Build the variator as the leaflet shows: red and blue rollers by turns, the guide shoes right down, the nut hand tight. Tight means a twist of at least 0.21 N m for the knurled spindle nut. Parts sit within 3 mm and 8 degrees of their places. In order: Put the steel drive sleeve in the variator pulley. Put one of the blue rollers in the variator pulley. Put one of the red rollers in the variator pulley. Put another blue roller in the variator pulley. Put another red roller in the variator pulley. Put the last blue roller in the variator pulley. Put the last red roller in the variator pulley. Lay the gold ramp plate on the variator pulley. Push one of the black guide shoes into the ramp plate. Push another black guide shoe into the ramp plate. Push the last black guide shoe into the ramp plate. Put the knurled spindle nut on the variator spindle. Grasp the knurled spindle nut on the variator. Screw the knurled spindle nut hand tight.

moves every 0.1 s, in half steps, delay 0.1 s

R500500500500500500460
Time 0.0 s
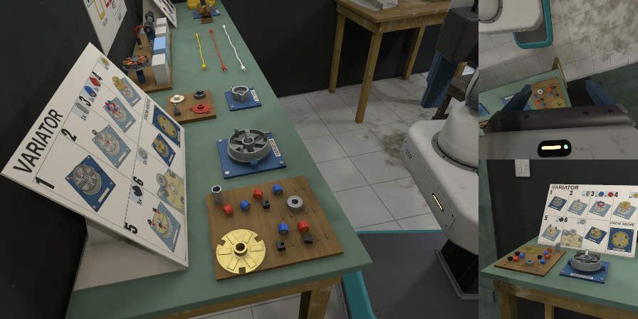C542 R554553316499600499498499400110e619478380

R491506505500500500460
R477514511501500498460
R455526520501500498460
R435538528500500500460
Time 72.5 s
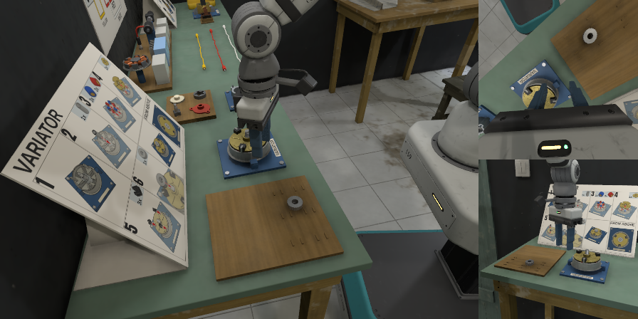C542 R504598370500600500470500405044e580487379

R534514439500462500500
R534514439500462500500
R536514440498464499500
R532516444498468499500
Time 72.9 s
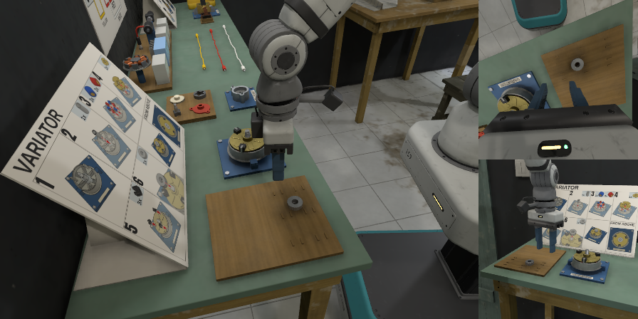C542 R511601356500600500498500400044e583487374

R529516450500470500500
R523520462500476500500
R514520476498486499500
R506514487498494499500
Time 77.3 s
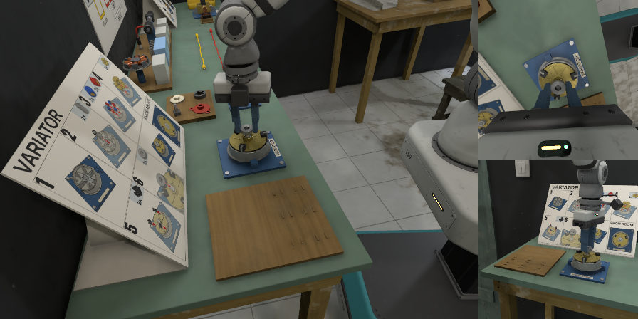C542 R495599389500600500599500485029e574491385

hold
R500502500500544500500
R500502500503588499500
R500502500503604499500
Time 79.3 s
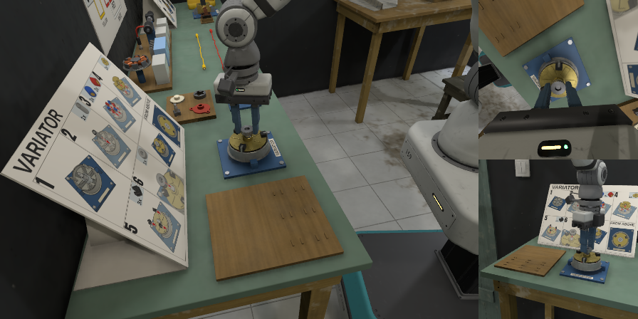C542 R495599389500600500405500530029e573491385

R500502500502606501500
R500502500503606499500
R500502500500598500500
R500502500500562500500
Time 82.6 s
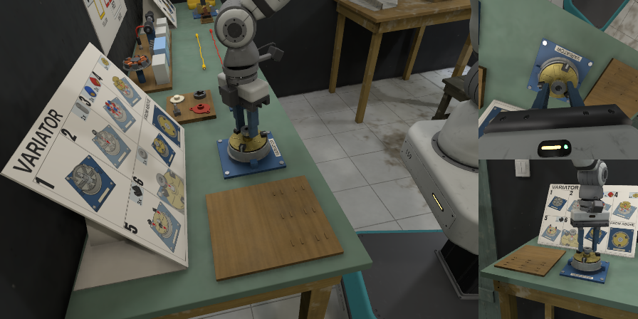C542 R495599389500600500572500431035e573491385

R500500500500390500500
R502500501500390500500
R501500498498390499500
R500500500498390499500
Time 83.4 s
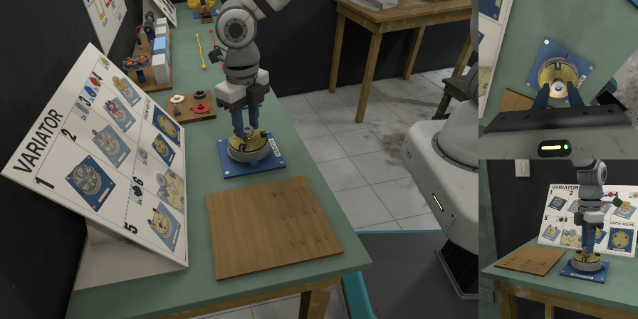C542 R495599389500600500563500578035e573491385

R500500500498436499500
R500500500500478500500
R500500500
R500500500500500500465
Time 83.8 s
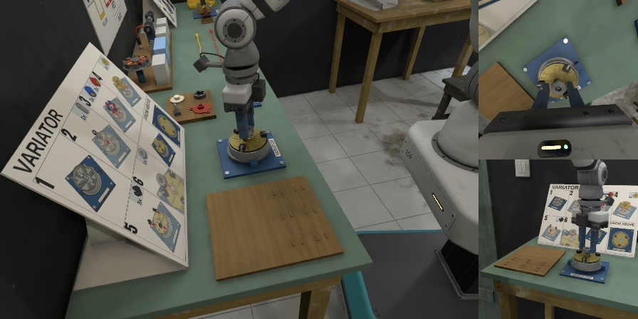C542 R495599389500600500529500596035e573491385

hold
hold
hold
hold
hold
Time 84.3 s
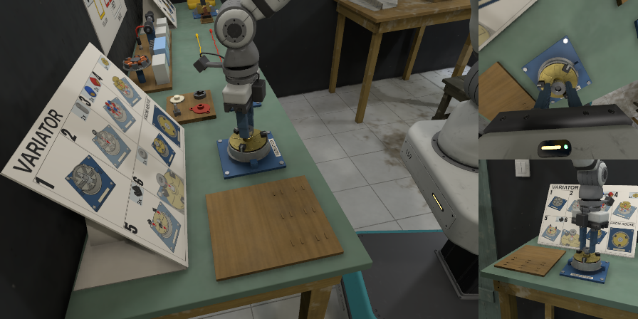C542 R495599389500600500529500596029e573491385

R500500500500508500500
R500500500500546500500
R500500500500586500500
R500500500502606501500
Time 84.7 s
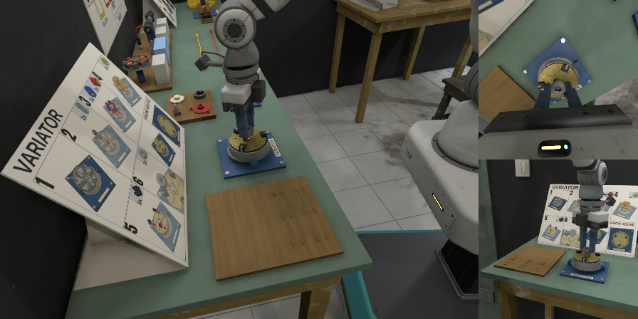C542 R495599389500600500542500591029e573491385

R500500500502610501500
R501500498502610501500
R501500498501610498500
R501500498501610498500
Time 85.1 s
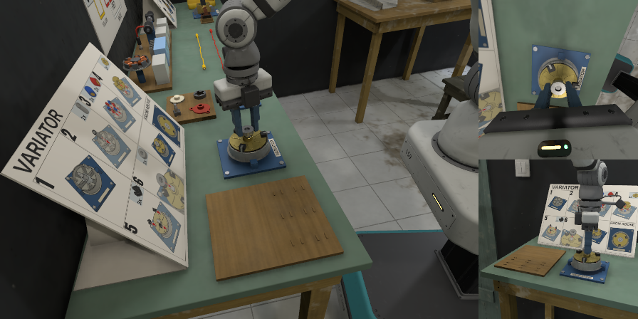C542 R495599389500600500595500532029e573491385

R499500497500610500500
R499500497500610500500
R498500499501610498500
R498500499501610498500
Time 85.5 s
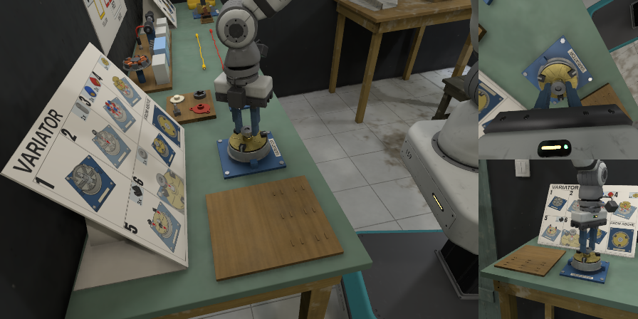C542 R495599389500600500588500452029e573491385

R498500499500612500500
R498500499500612500500
R498500499502610501500
R498500499502610501500
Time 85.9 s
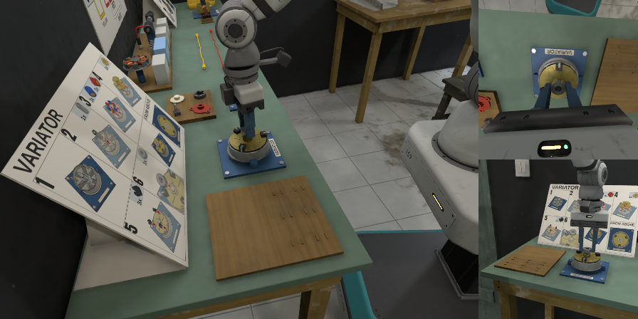C542 R495599389500600500524500403029e573491385

R498500499502610501500
R498500499502610501500
R497500501502610501500
R497500501503610499500
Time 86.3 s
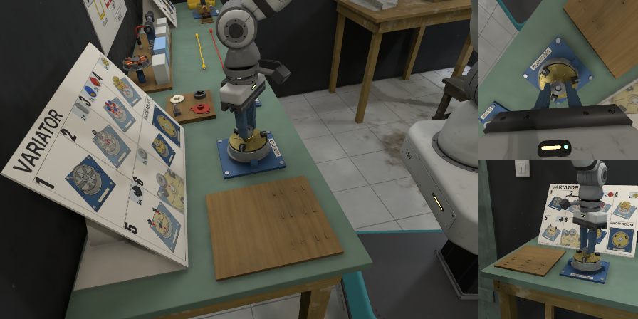C542 R495599389500600500445500417029e573491385

R497500501503610499500
R499500502502610501500
R499500502502610501500
R499500502500610500500
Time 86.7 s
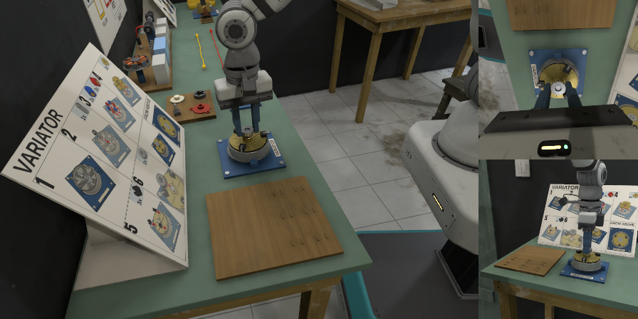C542 R495600389500600500401500484029e573491385

R499500502500610500500
R499500502503610499500
R500500500503610499500
R500500500502610501500
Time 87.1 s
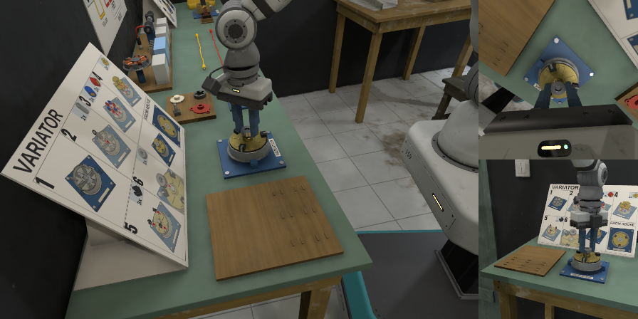C542 R495600389500600500421500562029e573491385

R500500500500604500500
R500500500500566500500
hold
hold
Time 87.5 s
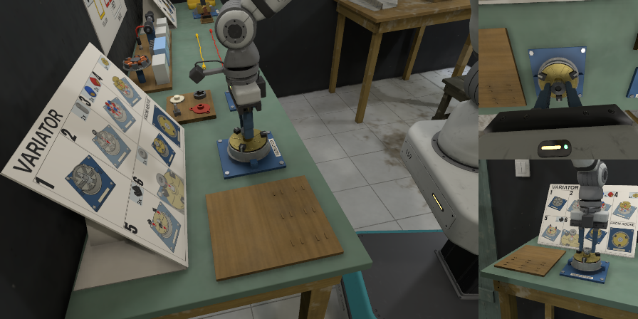C542 R495600389500600500479500598029e573491385

hold
R500500500500500500510
R500500500500500500506
hold
hold
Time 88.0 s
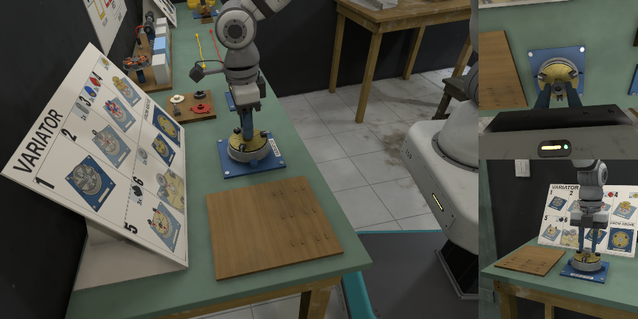C542 R495600389500600500480500598034e573491385

hold
hold
R500498500500476500500
R500498500500432500500
R500500500500400500500
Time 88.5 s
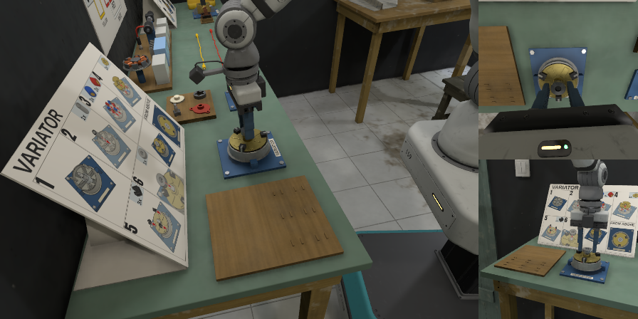C542 R495600389500600500467500594035e573491385

R500500500500390500500
R500500500500390500500
R502498501498390499500
R502500501498390499500
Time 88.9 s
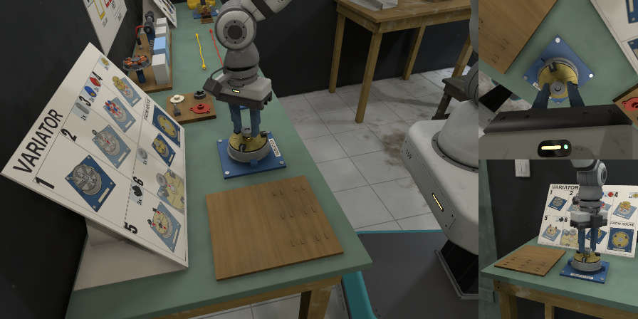C542 R495600389500600501409500540035e573491385

R500500500497390501500
R500500500497390501500
R500498500500390500500
R500500500500390500500
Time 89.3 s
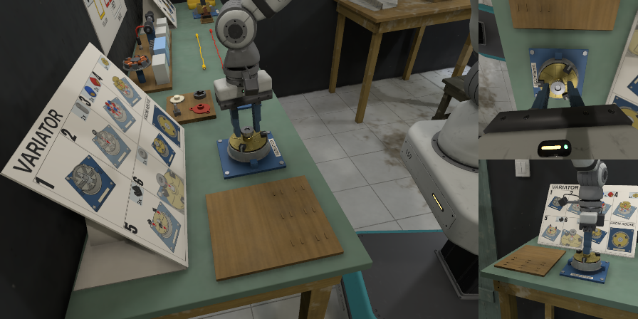C542 R495600389500600500408500460035e573491385

R501500498500390500500
R500500500498390499500
R500498500498390499500
R500500500500390500500
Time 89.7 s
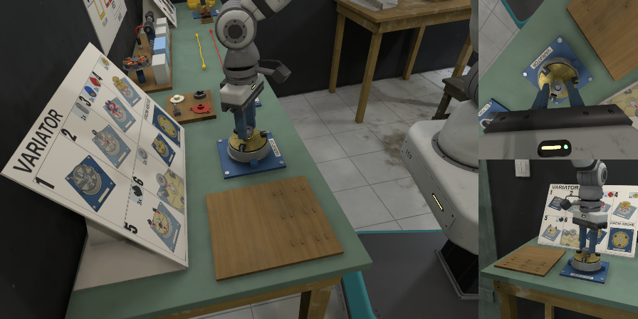C542 R495600389500600500467500405035e573491385

R500500500499390502500
R500500500498390499500
R502500501500390500500
R500500500500390500500
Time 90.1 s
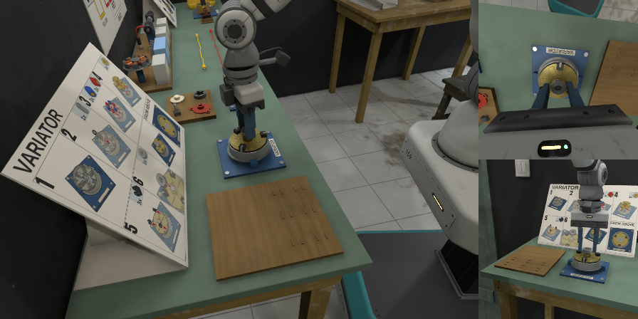C542 R495600389500600500547500412035e573491385

R500498500500390500500
R500500500498390499500
R500500500497390501500
R500498500499390502500
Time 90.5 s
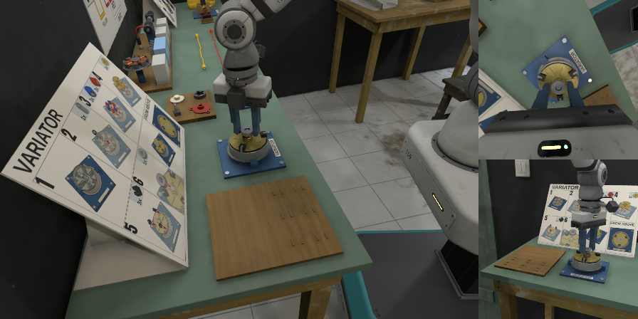C542 R495600389500600500597500475035e573491385

R502498501500390500500
R502500501500390500500
R500500500498390499500
R500500500498390499500
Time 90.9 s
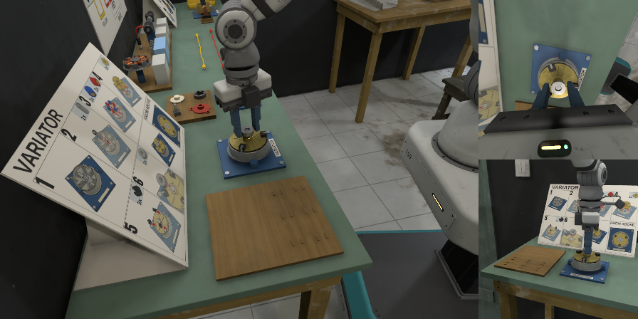C542 R495600389500600500584500555035e573491385

R500500500499390502500
R500500500499414502500
R500498500500458500500
R500500500
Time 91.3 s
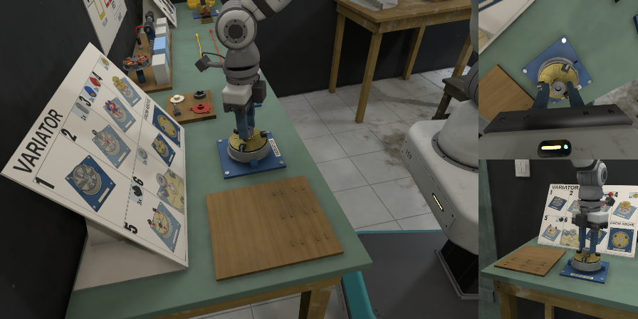C542 R495600389500600500530500595035e573491385

hold
R500500500500502500465
hold
R500500500500500500500
hold
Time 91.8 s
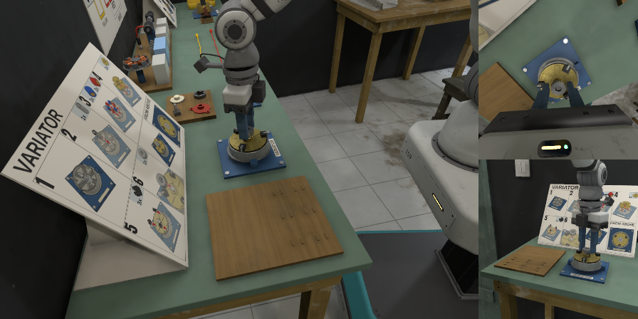C542 R495600389500600500529500596035e573491385

hold
hold
R501498498500524500500
R501498498500568500500
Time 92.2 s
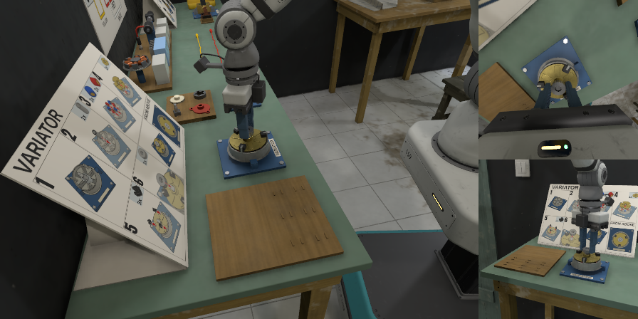C542 R495600389500600500529500596029e573491385

R501498498500600500500
R501500498500610500500
R501498498500612500500
R501498498502612501500
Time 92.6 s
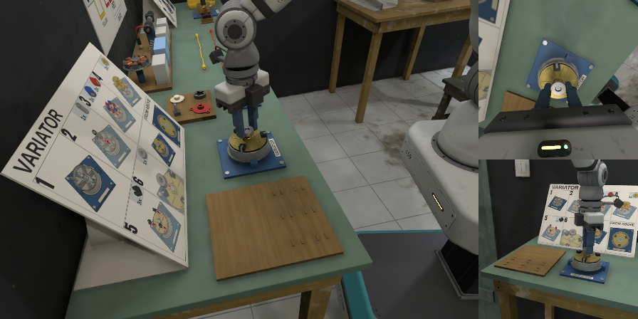C542 R495600389500600500580500560029e573491385

R501500498503612499500
R499500497501610498500
R499500497500610500500
R499500497500612500500
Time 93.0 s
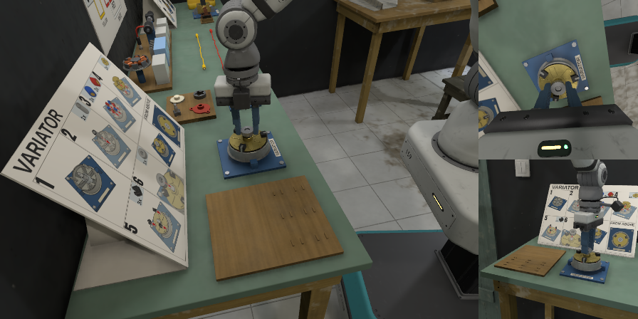C542 R495600389500600500598500482029e573491385

R499500497500612500500
R498500499500612500500
R498500499500612500500
R498500499502612501500
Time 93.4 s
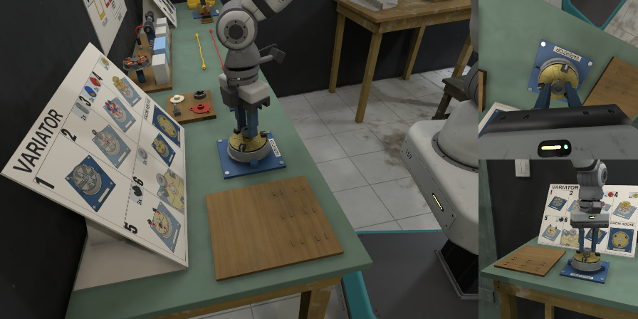C542 R496600389500600500553500415029e573491385

R498500499502612501500
R498500499502612501500
R497500501502612501500
R497500501502610501500
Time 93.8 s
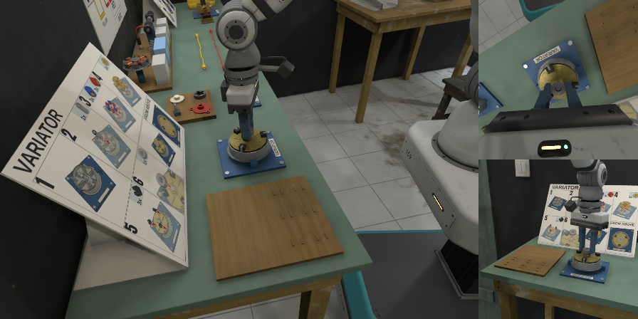C542 R496600389500600500473500404029e573491385

R497500501502610501500
R497500501501612498500
R497500501501612498500
R499500502503612499500
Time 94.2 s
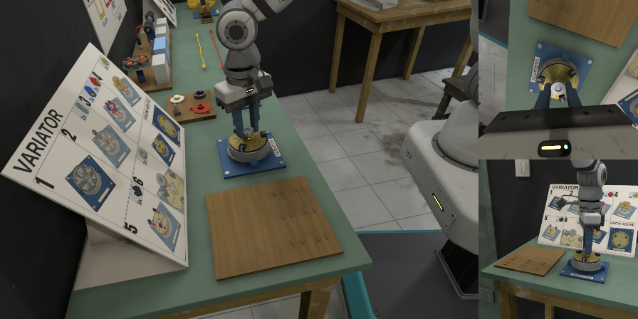C542 R495600389500600500411500454029e573491385

R499500502503612499500
R499500502502610501500
R499500502502610501500
R499500502503610499500
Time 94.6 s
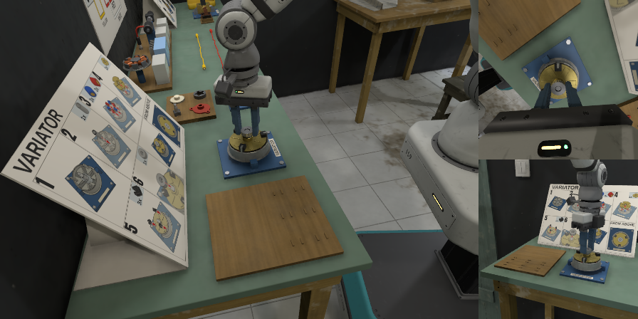C542 R495600389500600500406500535029e573491385

R499500502503610499500
R502500501502610501500
R502498501502586501500
R502498501500542500500
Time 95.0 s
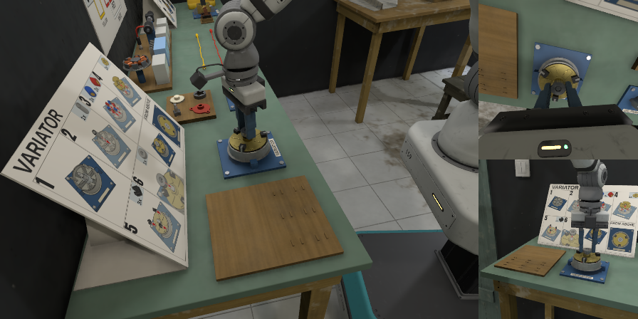C542 R495600389500600500462500593029e573491385

hold
hold
R502498501500500500510
R502498501500500500506
hold
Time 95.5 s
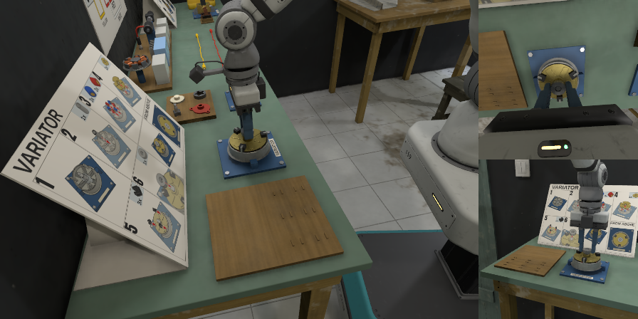C542 R495600389500600500480500598029e573491385

hold
R500500500500492500500
R500500500500454500500
R500500500500414500500
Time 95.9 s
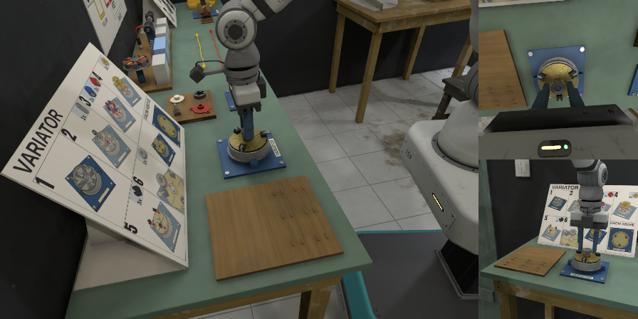C542 R495600389500600500478500598035e573491385

R500500500500394500500
R500500500500390500500
R500500500498390499500
R501500498498390499500
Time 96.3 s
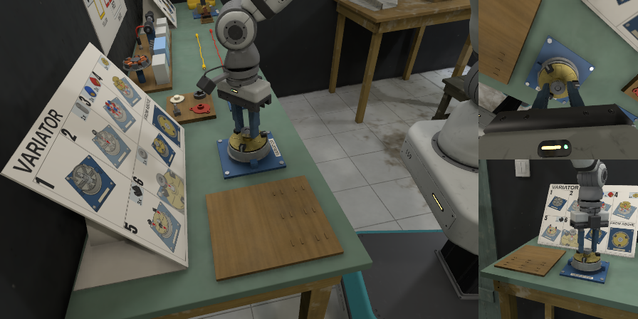C542 R495600389500600500419500559035e573491385

R500500500499390502500
R500498500499390502500
R500498500498390499500
R500500500498390499500
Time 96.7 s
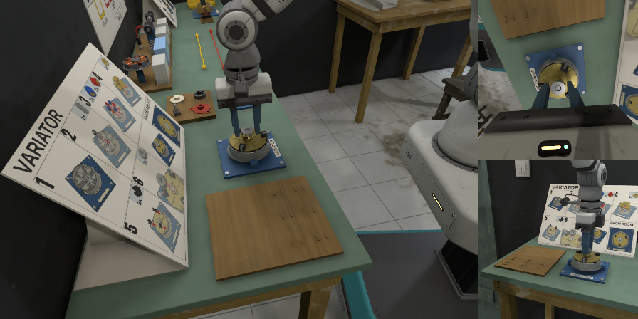C542 R495600389499600500402499480035e573491385

R500502500500390500500
R500500500500390500500
R500500500500390500500
R500500500498390499500
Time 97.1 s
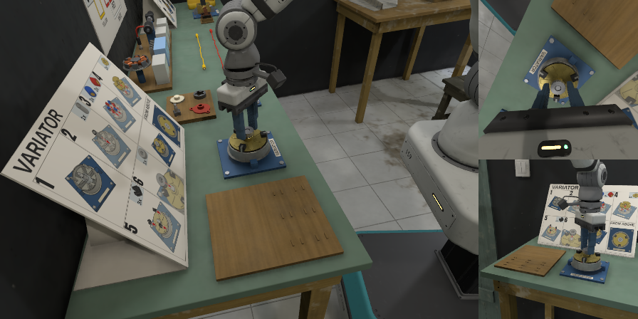C542 R495600389500600500448500414035e573491385

R500498500498390499500
R500498500500390500500
R500500500499390502500
R502500501497388501500
